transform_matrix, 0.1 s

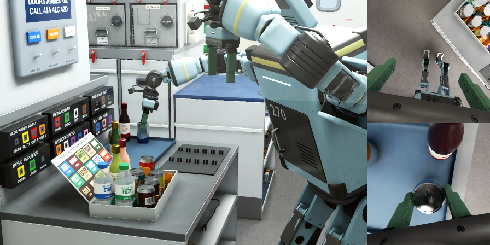R 387 -723 85, 25 -7 -97, -25 -97 0, 51. L 401 163 435, 0 0 -100, 0 -100 0, 110. Base. Camera 916 1370 639, -31 -92 -25, -95 32 0
right matrix: 0.934 -0.253 0.251 0.387 -0.244 -0.967 -0.067 -0.723 0.260 0.001 -0.966 0.085; gripper: 0.051
left matrix: 1.000 0.003 0.003 0.401 0.003 -1.000 -0.003 0.163 0.003 0.003 -1.000 0.435; gripper: 0.110
base: 0.000 0.000 0.000

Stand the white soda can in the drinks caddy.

right matrix: 0.934 -0.254 0.250 0.387 -0.245 -0.967 -0.066 -0.723 0.259 0.000 -0.966 0.093; gripper: 0.047
